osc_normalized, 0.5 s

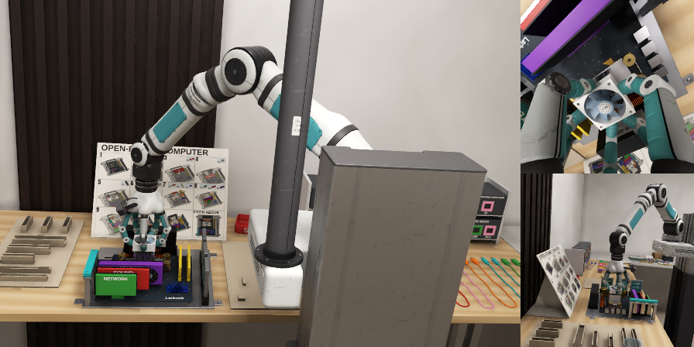R 465 459 92, -3 0 -100, 100 0 -3, 53, tips 0 -39 146, 34 -11 145, 12 30 143, -13 30 144, -35 -12 145. Base. Camera -950 377 805, 93 -15 -33, -12 -99 9

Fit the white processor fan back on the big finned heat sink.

[-0.005, -0.001, -0.064, 0.000, 0.000, 0.000, 0.52, 0.000, 0.000, 0.000, 0.000, 0.000, 0.000, 0.000, 0.000, 0.000, 0.000, 0.000, 0.000, 0.000, 0.000, 0.000, 0.000, 0.000, 0.000]
